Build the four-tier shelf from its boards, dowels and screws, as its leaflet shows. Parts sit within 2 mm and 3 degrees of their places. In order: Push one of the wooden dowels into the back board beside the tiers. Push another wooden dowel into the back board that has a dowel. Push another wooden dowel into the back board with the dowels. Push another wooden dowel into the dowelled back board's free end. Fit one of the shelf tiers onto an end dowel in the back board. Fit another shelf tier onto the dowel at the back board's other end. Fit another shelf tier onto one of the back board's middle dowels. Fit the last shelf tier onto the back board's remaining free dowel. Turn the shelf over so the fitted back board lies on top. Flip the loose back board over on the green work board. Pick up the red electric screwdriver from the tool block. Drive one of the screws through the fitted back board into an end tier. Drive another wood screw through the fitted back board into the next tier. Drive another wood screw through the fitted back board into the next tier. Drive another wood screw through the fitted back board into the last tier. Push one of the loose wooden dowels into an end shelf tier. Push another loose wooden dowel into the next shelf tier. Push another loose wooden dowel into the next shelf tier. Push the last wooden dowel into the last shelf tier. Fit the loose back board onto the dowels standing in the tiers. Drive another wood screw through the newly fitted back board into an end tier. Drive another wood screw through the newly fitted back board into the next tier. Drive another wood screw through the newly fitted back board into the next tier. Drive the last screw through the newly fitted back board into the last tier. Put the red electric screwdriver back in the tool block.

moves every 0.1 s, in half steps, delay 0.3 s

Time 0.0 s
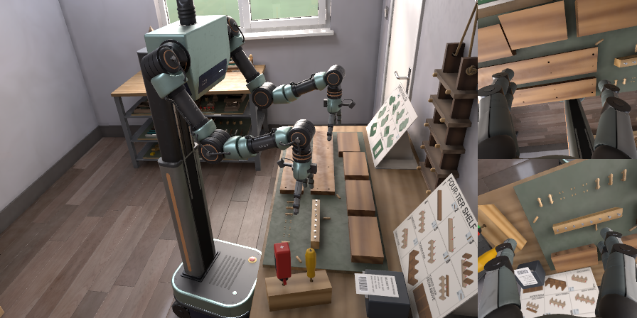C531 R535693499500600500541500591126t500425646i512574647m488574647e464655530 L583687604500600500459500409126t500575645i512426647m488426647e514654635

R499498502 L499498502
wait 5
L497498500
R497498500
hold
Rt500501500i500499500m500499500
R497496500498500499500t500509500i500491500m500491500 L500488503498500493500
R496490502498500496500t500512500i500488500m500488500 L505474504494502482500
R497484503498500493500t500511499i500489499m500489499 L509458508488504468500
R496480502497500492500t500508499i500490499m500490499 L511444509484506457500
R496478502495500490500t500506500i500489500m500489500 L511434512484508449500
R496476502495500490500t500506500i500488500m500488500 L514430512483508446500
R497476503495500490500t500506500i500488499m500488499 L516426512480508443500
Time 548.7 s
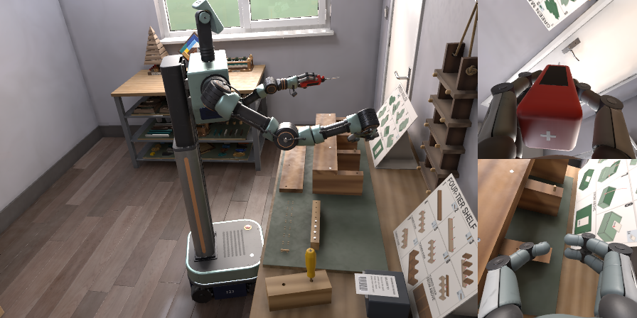C531 R616706612513572568598481500019t500481630i512517630m488517631e530678581 L585678733600499505498576565035t500525644i512472647m488473647e454713736

R496498499
R496498499
hold
hold
B500496496
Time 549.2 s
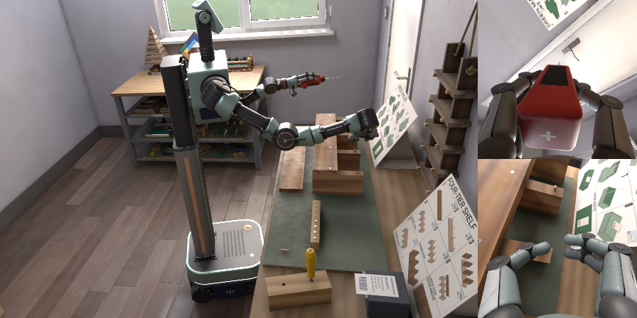C531 R616706612514572568598481500019t500481630i512517630m488517631e530678580 L584677733600499505498576565035t500525644i512472647m488473647e454713736

B501485486
B502470472
B503455458
B503445449
B503440443
B503441444
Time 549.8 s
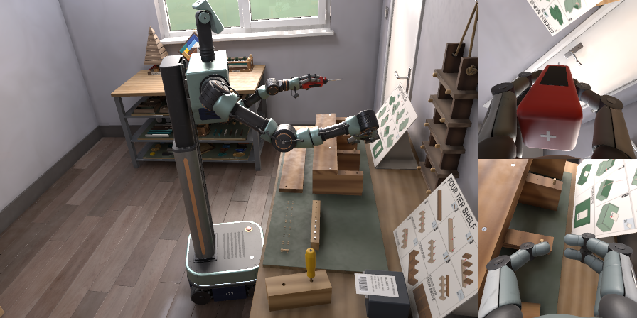C531 R614705596517573567598481495019t500481630i512517630m488517631e525678564 L589678720600499499502576565035t500525644i512472647m488473647e461713724

B503449451
B502462463
B501475475
hold
hold
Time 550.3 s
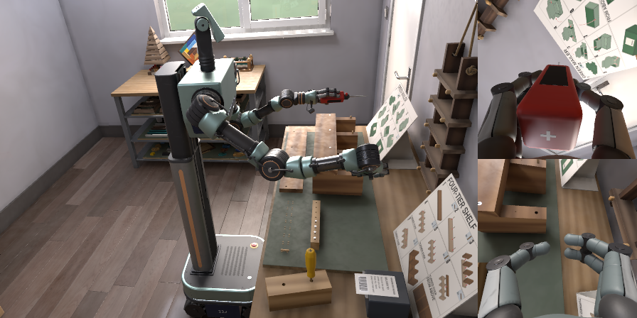C531 R602706534529572563595481477019t500481630i512517630m488517631e509679523 L600677659598499481513575564035t500525644i512472647m488473647e476713693

hold
hold
hold
hold
hold
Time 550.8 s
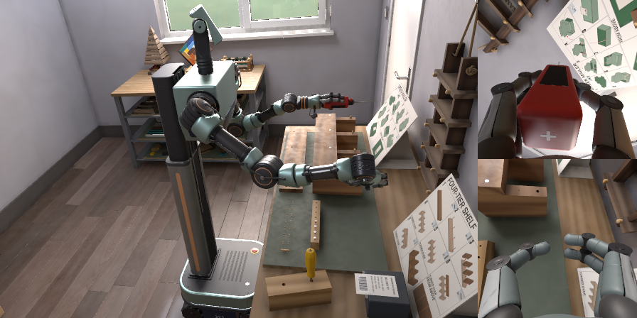C531 R599706528531572562595481474019t500481630i512517630m488517631e508678520 L601678654598499478515576563035t500525644i512472647m488473647e477713690

hold
hold
hold
R475506489498506506500t500501500i500499500m500498500
R452514477492514512500t500500499m500499499
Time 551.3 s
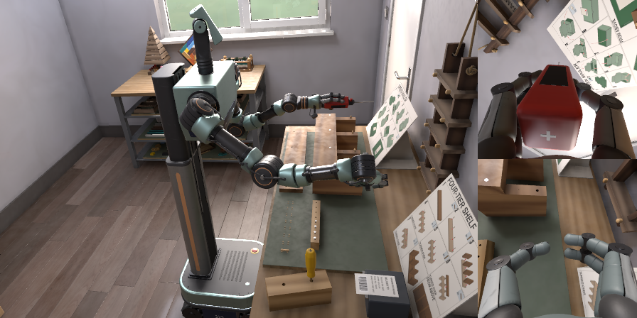C531 R599706526531572562595481474019t500481630i512517630m488517631e508678519 L601677652598499478515576563035t500525644i512472647m488473647e477713690

R424522466488522516500t500503498i500497499m500497498
R408524460486528519500t500501500i500499500m500499500
R396530455485532524500t500503499i500498499m500498499
R393532452483534525500t500499501i500501501m500501501
R390534453483534525500t500500501i500500501m500500501
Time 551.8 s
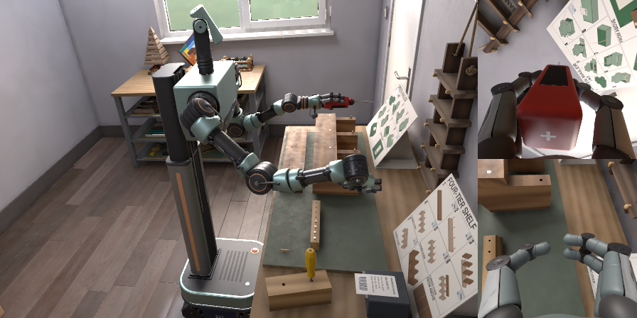C531 R588710521531578554593488464016t500483628i512516630m488515630e496688515 L601678652598499478515576563035t500525644i512472647m488473647e477713690

R390534453483534525500m500501501
R392532454482534524500
R393532455482534524500
R392532454481534526500
R390532453481534526500
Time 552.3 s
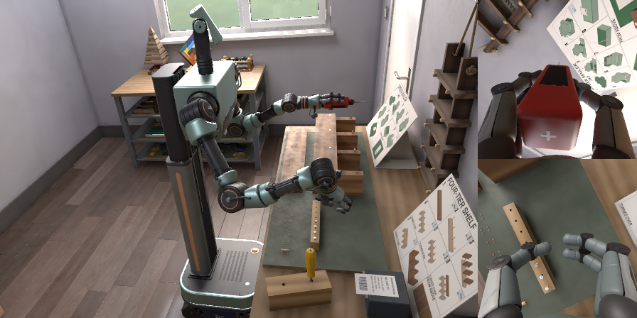C531 R560719509526591532579499438015t500483629i512516631m488515631e470695504 L601677652598499478515576563035t500525644i512472647m488473647e477713690

R390532453481534526500
R396532455482534524500
R408532460483530522500
R427532468486524519500
R455536482492514512500
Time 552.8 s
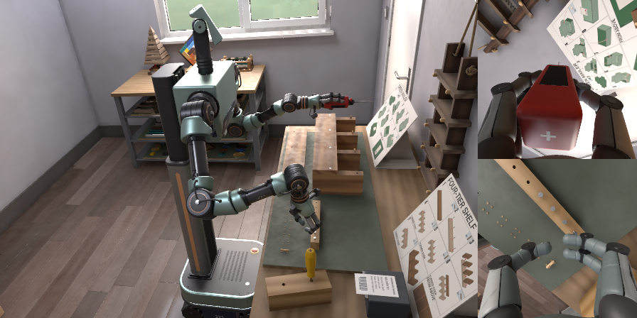C531 R532728496511599509556502417015t500483630i512516631m488516631e446686491 L601677652598499478515576563035t500525644i512472647m488473647e477713690

R482536493496506505500
R494524500
R497508500
hold
hold
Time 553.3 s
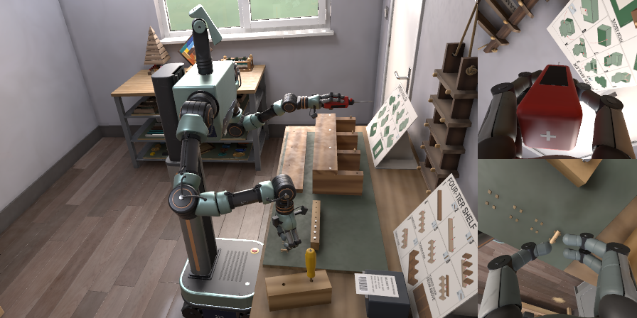C531 R519738490500600500542500409015t500483630i512516631m488516631e439684490 L601678652598499478515576563035t500525644i512472647m488473647e477713690

hold
hold
R499498502
R500498503
hold
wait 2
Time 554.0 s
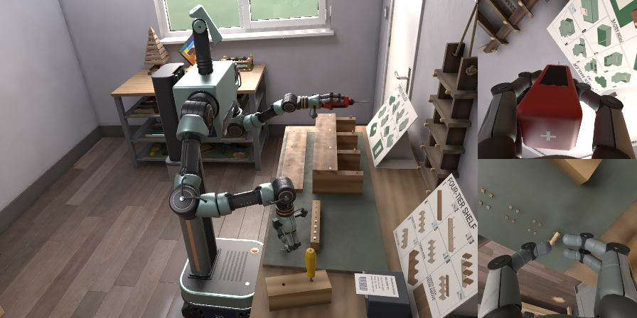C531 R519738490500600500543500410015t500483630i512516631m488516631e440684490 L601677652598499478515576563035t500525644i512472647m488473647e477713690

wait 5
R499504502
R502510501
R503516503
R505518504500502500500
R503520505
R502518504500500500500
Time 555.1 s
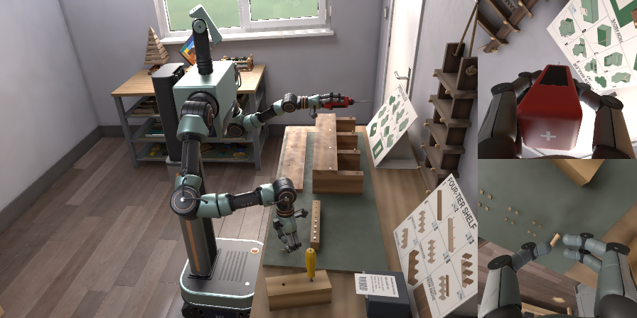C531 R520740490500600500543500410015t500483630i512516631m488516631e440687492 L601677652598499478515576563035t500525644i512472647m488473647e477713690

R500516503
R500512500
R499508502
R497504500
R497502500
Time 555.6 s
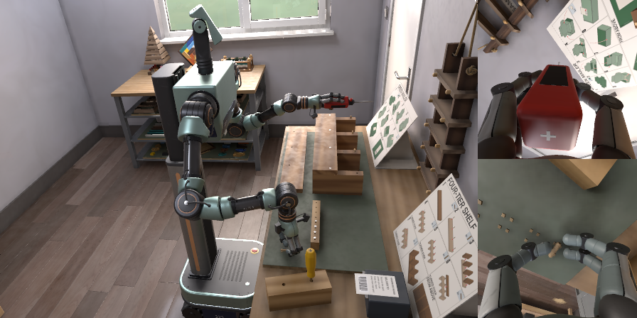C531 R521745491500600500542500409015t500483630i512516631m488516631e442691496 L601677652598499478515576563035t500525644i512472647m488473647e477713690

hold
hold
R497496500
R497492500
hold
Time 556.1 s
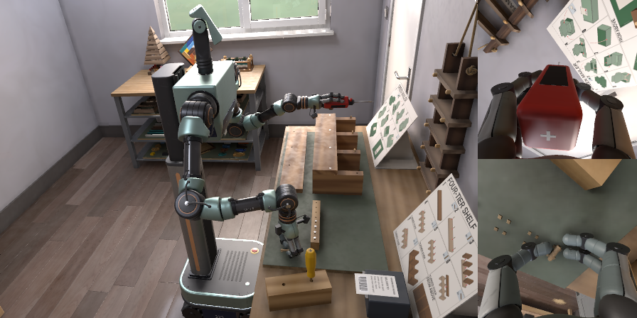C531 R521746491500600500542500409015t500483629i512515631m488516631e442692497 L601677652598499478515576563035t500525644i512472647m488473647e477713690

hold
hold
Rt500505500i500495500m500495500
hold
Rt500505500i500495500m500495500
Rt500504500i500495500m500495500
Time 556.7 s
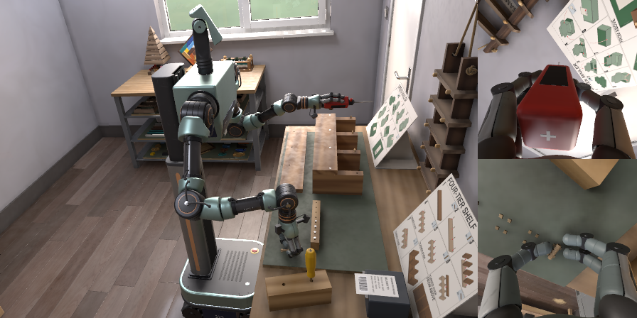C531 R521745491500600500542500409015t500484630i512515631m488515631e441691496 L601677652598499478515576563035t500525644i512472647m488473647e477713690

Rt500503500i500495500m500495500
Rt500503500i500494500m500495500
Rt500499500i500498500m500499500
Rt500502498i500499498m500498498 Lt500467484
Rt500504496i500498497m500497497
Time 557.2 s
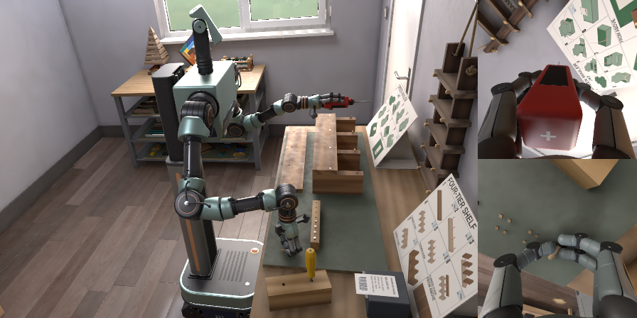C531 R521745491500600500542500409001t500490630i512508631m488508631e441691496 L601677652598499478515576563035t500525644i512472647m488473647e477713690

Rt500506496i500497497m500496497
hold
Ri500498499m500495497
Ri500498500m500494498
hold
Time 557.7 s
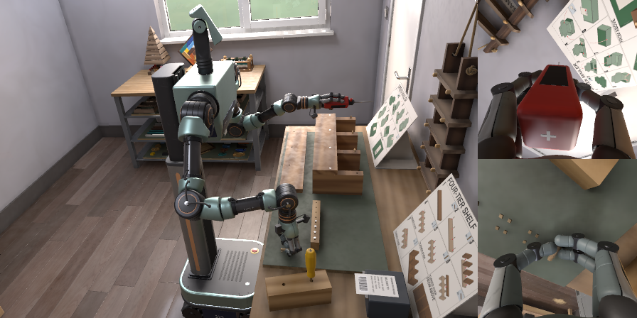C531 R521745491500600500542500409000t500491629i512504628m488508630e441691496 L601677652598499478515576563035t500525644i512472647m488473647e477713690

hold
R500474503
R505450510503498497500t500506497m500494497
R528444532508492488500
R551452557511486481500
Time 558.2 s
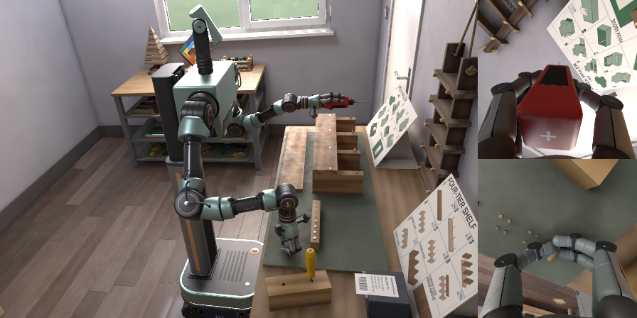C531 R521745491500600500542500409000t500491629i512502628m488507630e442691496 L601678652598499478515576563035t500525644i512472647m488473647e477713690

R569458576515480473500
R577462582518478470500
R578466584518478470500
R577466585518478470500
R579466586519478469500
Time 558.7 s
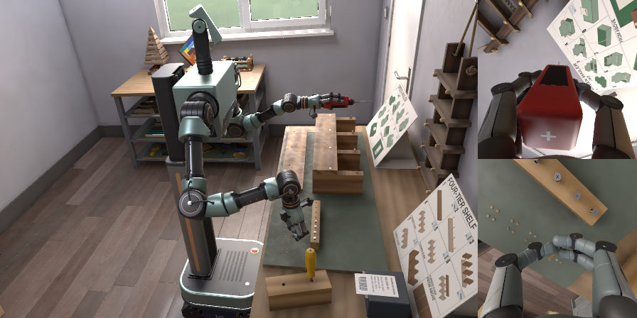C531 R533733503514599509552501415000t500492629i512502628m488507631e448694499 L601678652598499478515576563035t500525644i512472647m488473647e477713689

R577468582519478469500
R577468582518478468500
R577466582516478469500
R578466584518478470500
R577466582518480470500
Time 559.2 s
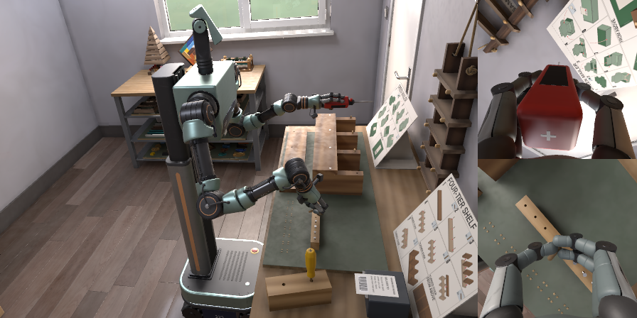C531 R554724525536589530568497427000t500492629i512502628m488507631e461704514 L601678652598499478515576563035t500525644i512472647m488473647e477713689

R577466582518480470500
R577466580518480470500
R578466581518480470500
R578468584518480470500
R578470584519480469500
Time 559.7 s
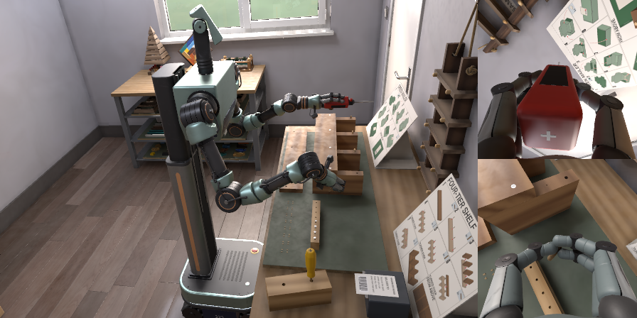C531 R576716547549571550579488440000t500492629i512502628m488507631e477707531 L601678652598499478515576563035t500525644i512472647m488473647e477713689

R575472581516482469500
R568478575515486471500i500498499m500493496
R553490561511490475500
R530512536507494485500
R509526513
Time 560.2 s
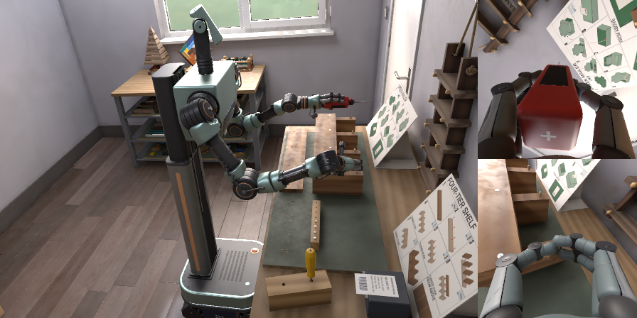C531 R597708569555548569584474451000t500492629i512502628m488507631e491703545 L601678653598499478515576563035t500525644i512472647m488473647e477713690

R497522500
hold
hold
hold
hold
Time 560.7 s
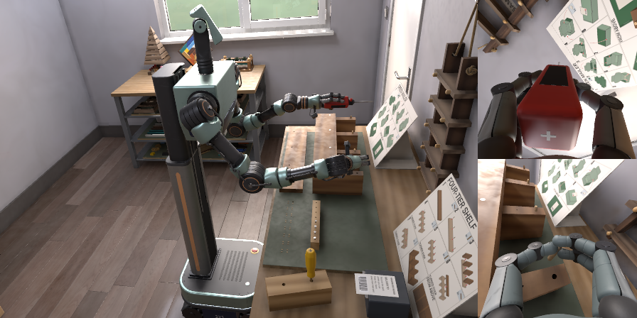C531 R603711576556540573583469453000t500492629i512502628m488507631e493702547 L601678653598499478515576563035t500525644i512472647m488473647e477713690

hold
R497498497
hold
hold
hold
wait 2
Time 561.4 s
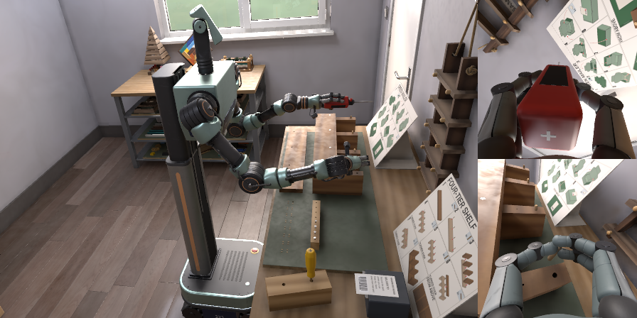C531 R603711575556540573583469453000t500492629i512502628m488507631e493702547 L601678653598499478515576563035t500525644i512472647m488473647e477713690

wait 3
R494498492501500496500
R492498485504500493500
R491498477508498491500
R489498472509498489500
R489498472509500489500
R490498478505500491500
R493496486504500493500
R495498490504500495500
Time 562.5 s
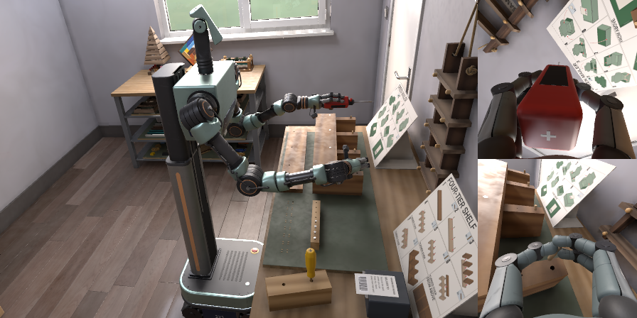C531 R601711571558532575581466452000t500492629i512502628m488507631e490704542 L601678653598499478515576563035t500525644i512472647m488473647e477713690

R500506497
R503510503
R503508505
R502506504
R502506504
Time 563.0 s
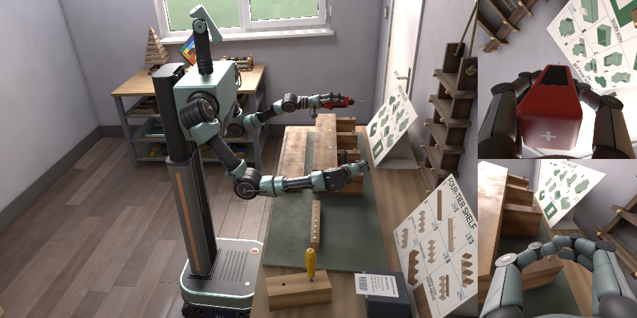C531 R601712568559527576580464451000t500492629i512502628m488507631e489704541 L601678653598499478515576563035t500525644i512472647m488473647e477713690

R500504503
R502502501
R500502500
R497502500
R494502498
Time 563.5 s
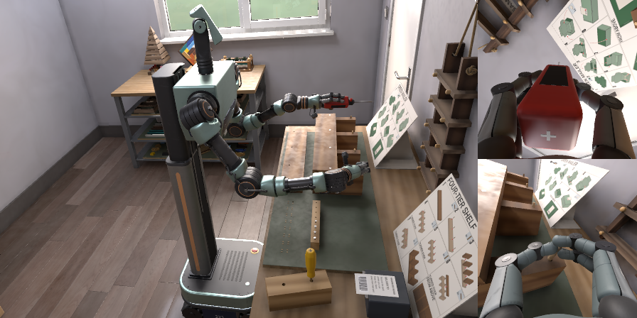C531 R602714569559527576580464451000t500492629i512502628m488507631e490704541 L601678653598499478515576563035t500525644i512472647m488473647e477713690

R493502496
R493500496t500505498m500492496
R493500496
R493500496
hold
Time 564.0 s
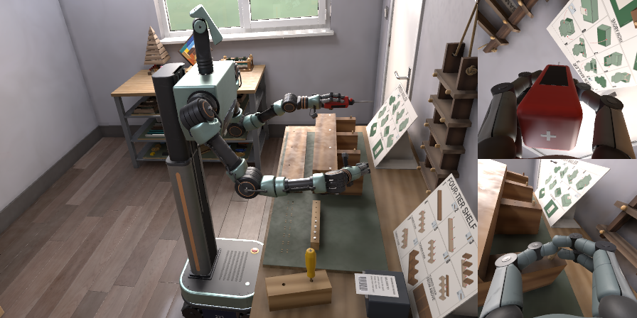C531 R602715569559527576580464451000t500492629i512502628m488507631e489704541 L601678653598499478515576563035t500525644i512472647m488473647e477713690

Rt500505497m500491495
hold
hold
Rt500503498m500495497
Rt500501500i500499500m500499500
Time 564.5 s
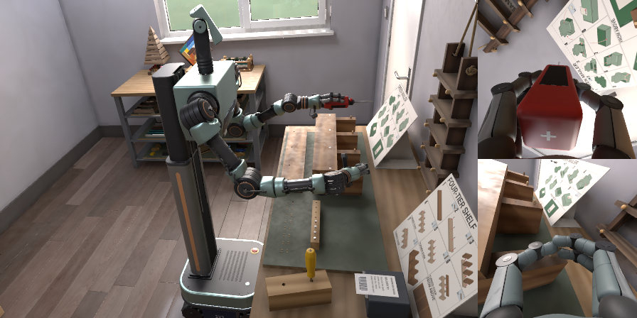C531 R601715568559527576580464451000t500492630i512502628m488507631e489704541 L601678653598499478515576563035t500525644i512472647m488473647e477713690

Rt500498500i500502500m500502500
Rt500497500i500503500m500503500
R497498500t500496500i500505500m500504500
Rt500493500i500509501m500506500
Rt500495499i500509501m500505499
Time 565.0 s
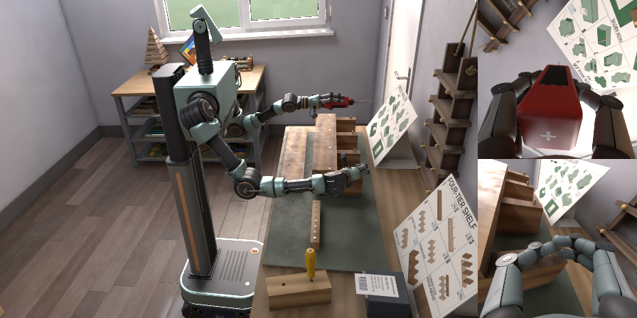C531 R601715568559527576580464451000t500491630i512503629m488509632e489704541 L601678653598499478515576563035t500525644i512472647m488473647e477713690

Ri500507501m500503499
Ri500504501
hold
R497496500
hold
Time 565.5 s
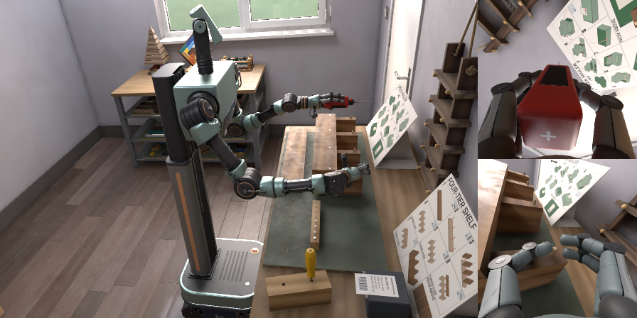C531 R601716568559527576580464451012t500484629i512513630m488515631e489704541 L601678653598499478515576563035t500525644i512472647m488473647e477713690

R496492502
R494488500
R494484500
R497480500
R500482500495498503500
R504488498489496509500
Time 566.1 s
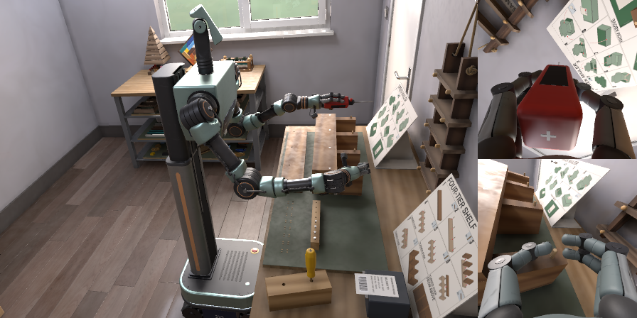C531 R601714568559527576580464451013t500484629i512514630m488515631e488704541 L601678653598499478515576563035t500525644i512472647m488473647e477713690

R510492498484494515500
R513494498479494519500
R513494498477494520500
R511494496476492522500
R510494498477492520500
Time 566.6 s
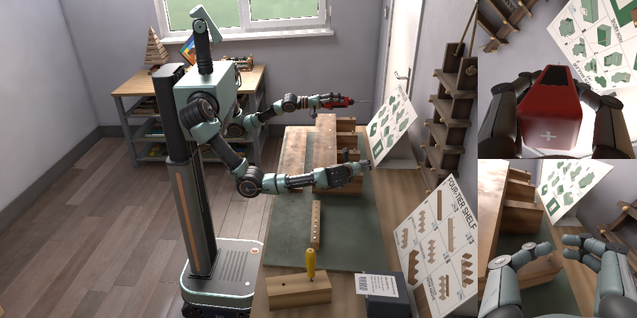C531 R602712568554538575584467457013t500484629i512514630m488515631e494701541 L601678653598499478515576563035t500525644i512472647m488473647e477713690

R511494499477494520500
R511494496477494520500
R510494498479494519500
R507498498483494514500
R504506498489498509500
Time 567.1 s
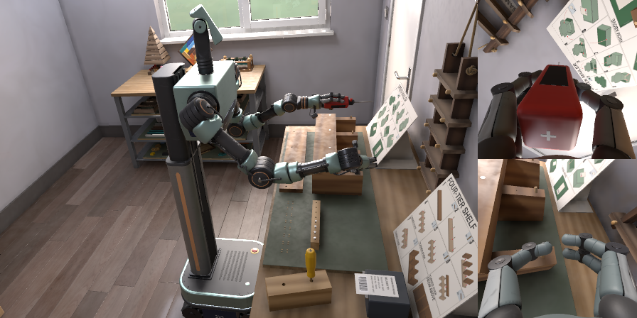C531 R605712567541561568591475468013t500484629i512514630m488515631e506691543 L601678653598499478515576563035t500525644i512472647m488473647e477713690

R501512498495500503500
R498512499497500500500
R496512499
R496512499
R497514497
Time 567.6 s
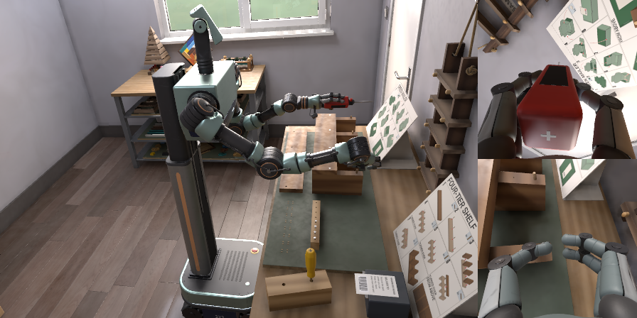C531 R607714567532572562594481473013t500484629i512514630m488515631e511686544 L601678653598499478515576563035t500525644i512472647m488473647e477713690

R498516496
R497522495
R498528493t500499502
R499534492
R499538492t500498503
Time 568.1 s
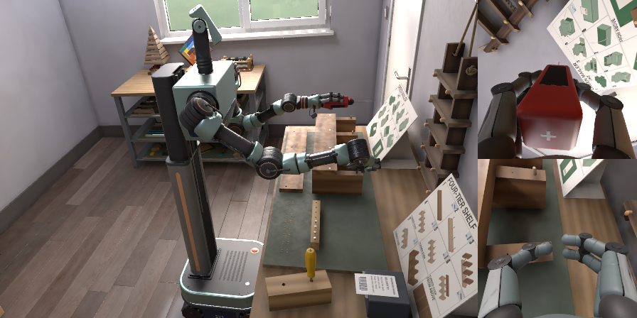C531 R607715567532572562594481473012t500485628i512514630m488515631e511686544 L601677653598498478515576563035t500525644i512472647m488473647e477713690

R499542489t500498504
R499546489t500497504
R499546489t500497505
hold
Rt500496505
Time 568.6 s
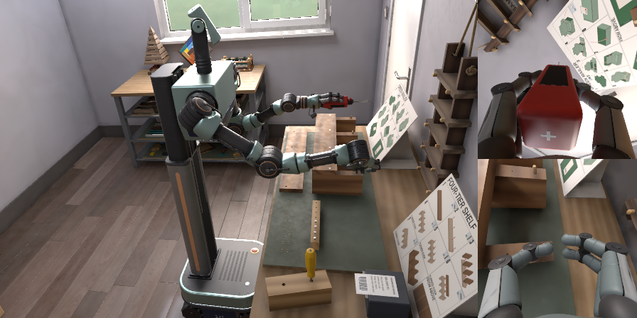C531 R607716567532572562594481473011t500486627i512514630m488515631e511685544 L600677653598498478516576563035t500525644i512472647m488473647e477713689

Rt500495506
hold
R499540489t500495506
R501520493t500495506
R500494497t500494506
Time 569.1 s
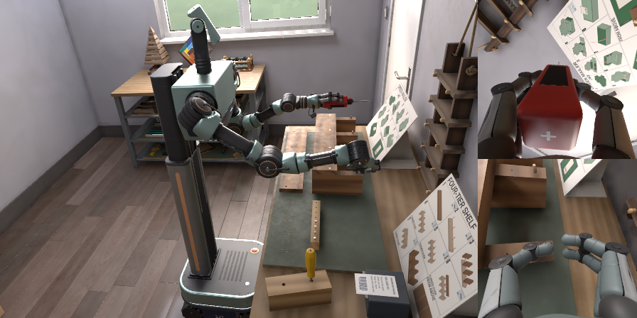C531 R607716567532572562594482473011t500486628i512514630m488515631e512685544 L600677653598498478516576563035t500525644i512472647m488473647e477713689

R500476500
R497462503t500496502
R493464505t500501498 Li500530488
Rt500503496
Rt500504496
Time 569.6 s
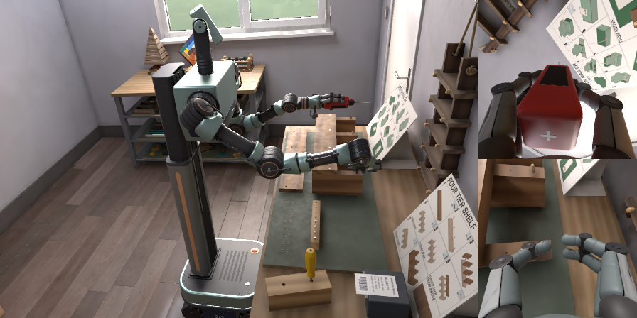C531 R608714566531573561595482473017t500481634i512514630m488515631e512685544 L602678652598499478515576563035t500525644i512473647m488473647e477713689

hold
hold
hold
R496496499t500498502i500503503m500502502
Rt500486512i500515512m500514512
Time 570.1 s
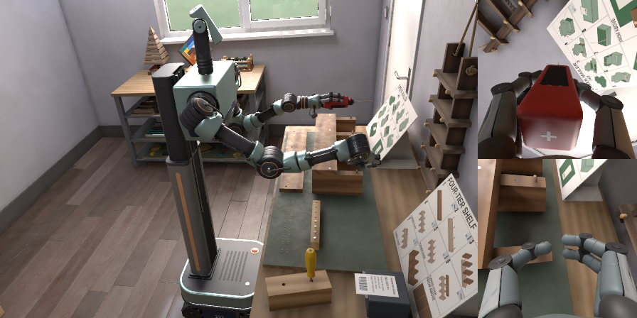C531 R607711567532572561594481473013t500484630i512514630m488515631e511685545 L601678653598499478515576563035t500525644i512473647m488473647e477713690

Rt500467518i500536518m500536518
Rt500452513i500548513m500548513
Rt500459505i500543504m500543504
Rt500474498m500525498
Rt500487498i500512498m500512498
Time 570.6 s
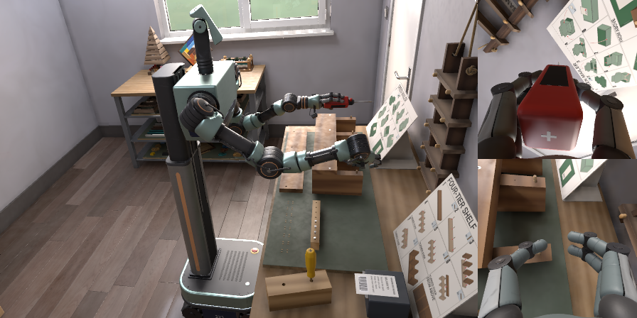C531 R607711567532572561594481473060t500462645i512538647m488539647e511685545 L601677653598499478515576563035t500525644i512473647m488473647e477713690

Rt500494498
hold
R497492500t500502500i500499500m500499500
R497482500t500505502i500496501m500496501
R498474499t500503500i500497500m500497500
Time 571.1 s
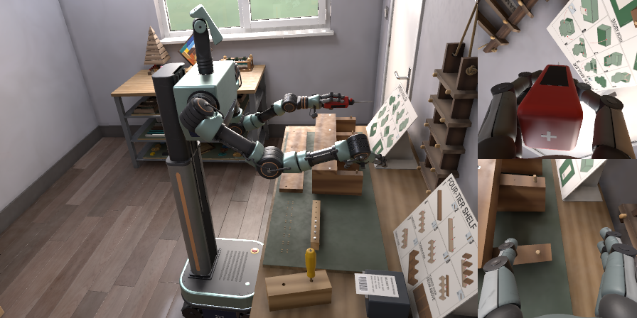C531 R607711567532572561594481473126t500426646i512574647m488574647e511685545 L601677653598499478515576563035t500525644i512473647m488473647e477713690

R498474499t500502500i500499500m500499500
R497480500t500505501i500497501m500496501
Rt500499500i500501500m500501500
Rt500503501i500497501m500497501
Rt500498499i500499499m500500499
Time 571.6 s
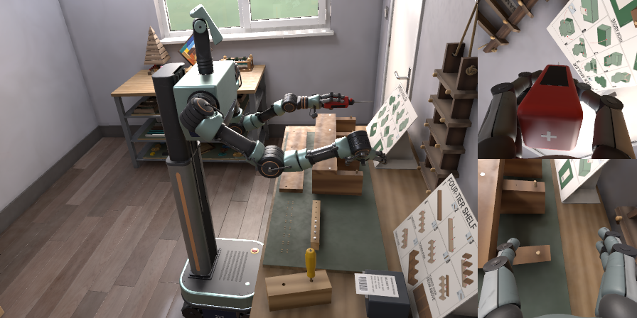C531 R607706567532572561594481473124t500430646i512571647m488571647e512684544 L601678653598499478515576563035t500525644i512473647m488473647e477713690

Rt500501500i500500499m500500499
R497494497t500505501i500497501m500497501 L497492500
R497482497t500500499i500501500m500501500e503480497 L497480500e503484497
R497464500t500503501i500497501m500497501e503462500 L497464500e503466497
R497450500t500498499i500501499m500501499e503450500 L496448499e503454497
R494442500t500504500i500498500m500498500e504448498 L496442499e508454499
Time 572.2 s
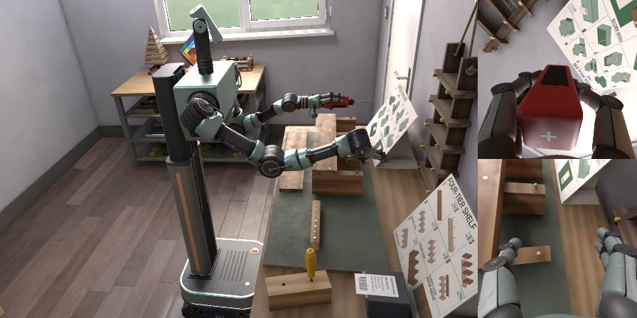C531 R607705567532572561594481473117t500434647i512568648m488568648e512683544 L601676653598499478515576563035t500525644i512473647m488473647e477712690

R496442499t500496499i500502499m500502499e504450498 L496442499e508456499
R498448499t500496499e504450498 L498446499e507456498
R498456499i500502499e503452500 L497456500e503456497
R497456500e503452500 L497456500e501456498
R496460499e501454498 L497460500e500458497
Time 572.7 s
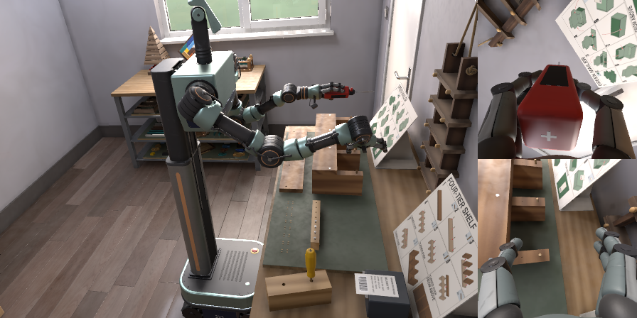C531 R607691567532572561594481473119t500432646i512568647m488568647e513671544 L601663653598499478515576563035t500525644i512473647m488473647e478701690

R496470499e500458500 L497466500e497460495
R497486500
hold
hold
hold
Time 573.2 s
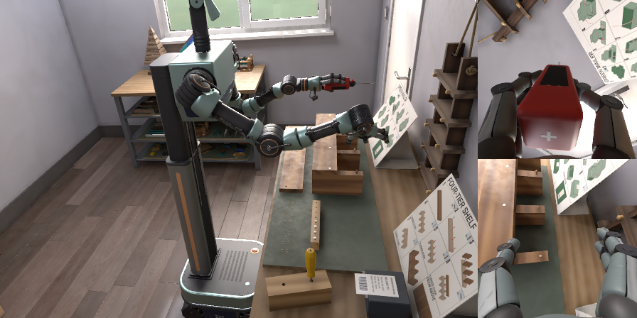C531 R607683567532572561594481473122t500430646i512569647m488569647e512661544 L601655653598498478515576563035t500525644i512473647m488473647e477690690

hold
B500501501
R496496499 B500509507
B500523519
B500539532
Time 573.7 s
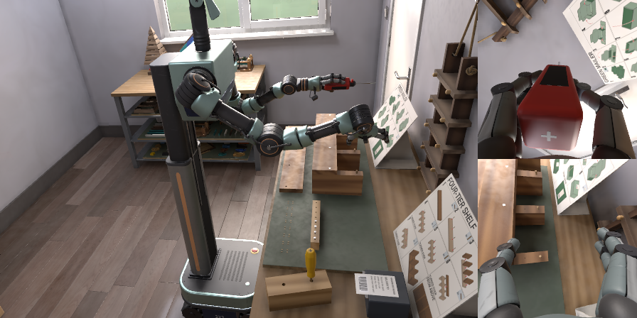C531 R607683567532572561594481473122t500430646i512569647m488569647e512662545 L601655653598499478515576563035t500525644i512473647m488473647e477691690

B499551542
B499559548
B499561549
B499559549
B498553544
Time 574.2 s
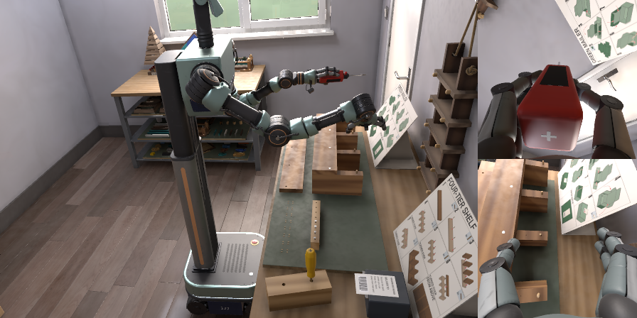C531 R615684606525572565597481484122t500430646i512569647m488569647e523662573 L600655691599499490508576565035t500525644i512473647m488473647e471691714

B499540534
B500526523
B500512512
B502509508
B506519517
